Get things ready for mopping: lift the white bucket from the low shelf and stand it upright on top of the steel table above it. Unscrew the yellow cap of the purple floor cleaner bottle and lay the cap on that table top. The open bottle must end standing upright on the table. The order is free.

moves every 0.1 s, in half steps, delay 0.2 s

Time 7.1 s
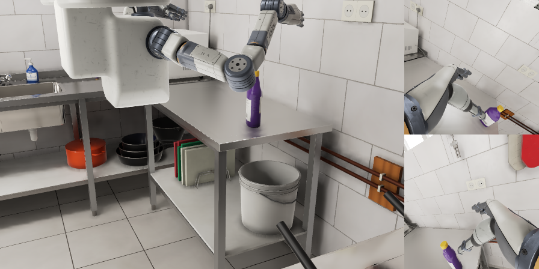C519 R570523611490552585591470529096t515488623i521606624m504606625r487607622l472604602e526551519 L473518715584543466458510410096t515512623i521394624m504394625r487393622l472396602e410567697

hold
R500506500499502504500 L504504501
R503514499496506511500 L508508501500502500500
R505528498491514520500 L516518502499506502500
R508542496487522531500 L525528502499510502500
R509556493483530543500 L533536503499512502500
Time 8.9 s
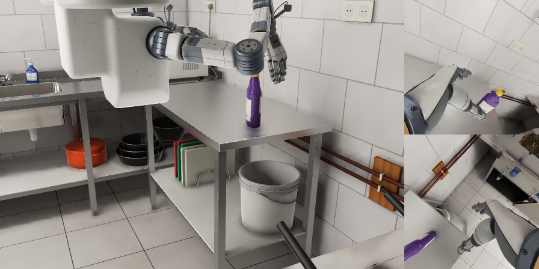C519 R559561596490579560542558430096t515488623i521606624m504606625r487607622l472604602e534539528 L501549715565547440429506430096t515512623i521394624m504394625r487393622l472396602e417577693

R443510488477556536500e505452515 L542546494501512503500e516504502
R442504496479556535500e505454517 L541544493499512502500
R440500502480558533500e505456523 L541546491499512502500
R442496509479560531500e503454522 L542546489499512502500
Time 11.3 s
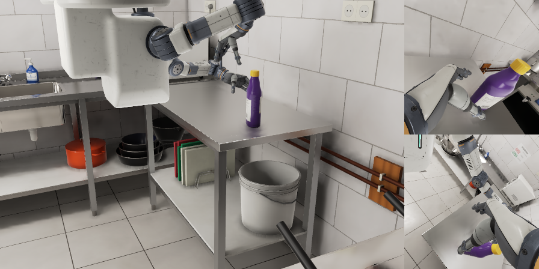C519 R525560639500600500429500570096t515488623i521606624m504606625r487607622l472604602e535508560 L550603700525550417404500471096t515512623i521394624m504394625r487393622l472396602e467572689

hold
hold
Ri501500500r500489501l500498501
Ri502500500m501500500r500458494l502476507
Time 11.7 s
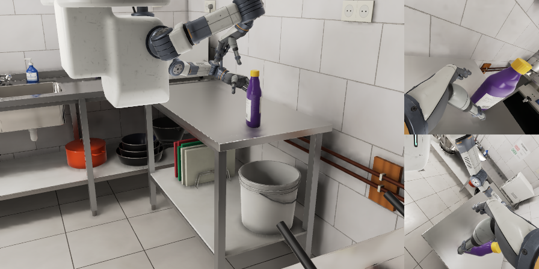C519 R525560639500600500429500571096t515488623i521606624m504606625r487607622l472604602e535508560 L550603700525550417404500471096t515512623i521394624m504394625r487393622l472396602e467572689

Ri502500500m502500500r502437467l506446496
Rm502500500r503450448l507439468
Rl505462455
Rl501489465
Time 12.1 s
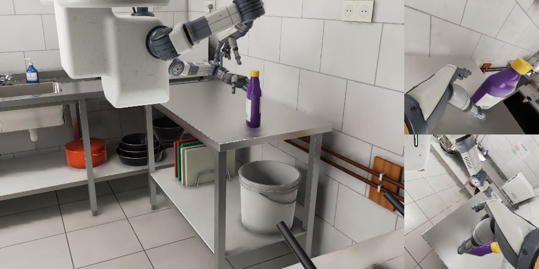C519 R525560639500600500429500571096t515488623i523606624m506606625r489543590l477549597e535508560 L550603700525550417404500471096t515512623i521394624m504394625r487393622l472396602e466572689

Rl500500486
Rt500501500i501499500m500499500r500501495l500502494 Lt500499500i500501500m500501500r500501500l500501500
Rt500512501i500485501m500488500 L501502496t500494502i500503501m500502500r500504500l500502501
Ri500485501 L505506487t500477504i500513503m500509500
